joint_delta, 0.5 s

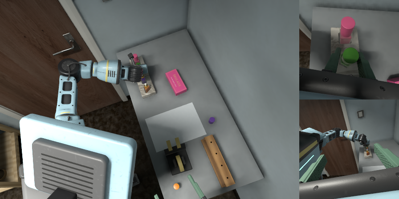R joints 75 31 -22 121 -64 65 -21, 379 -51 443, -15 99 -7, 99 15 -2, 110. L joints 76 84 -73 104 -140 80 106, 431 635 86, 18 63 -76, 96 -27 0, 38. Torso joints 439. Base. Camera 388 -40 1171, 3 38 -92, 94 -34 -11

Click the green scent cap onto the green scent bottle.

R498500500500500500499500 L506506508507507509492500 B500500500
